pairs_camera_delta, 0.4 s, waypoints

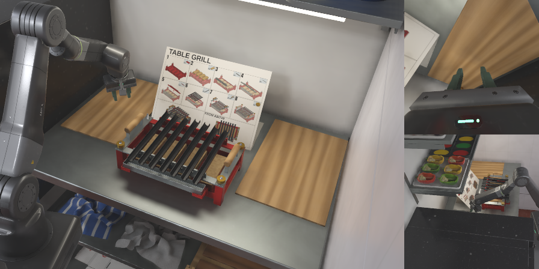R -310 -150 1554, -10 49 87, -94 25 -25, 41. Base. Camera 982, 6 -78 -62

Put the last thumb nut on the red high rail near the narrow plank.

position x=+0 y=-92 z=+129 rotation rx=+10.7 ry=+4.0 rz=+10.7 | base forward=+0 left=+0 turn_left=+0.0
